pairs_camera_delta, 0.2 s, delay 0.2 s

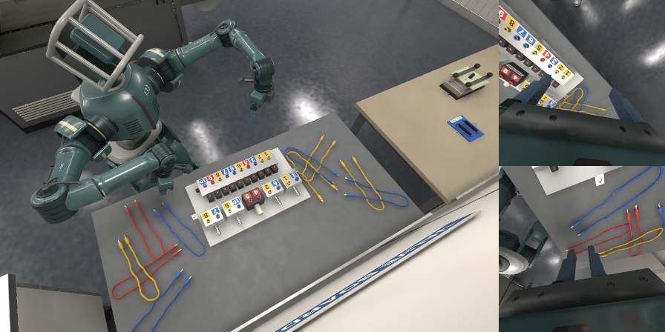R -328 86 963, -29 58 76, 39 80 -46, 23. L 50 -236 1071, -1 50 87, 50 -75 43, 110. Base. Camera 1955, 1 -50 -87

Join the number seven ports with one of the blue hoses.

R: position x=-17 y=+13 z=+19 rotation rx=-0.9 ry=+9.9 rz=+25.2 | L: position x=+0 y=+0 z=+0 | base forward=+0 left=+0 turn_left=+0.0
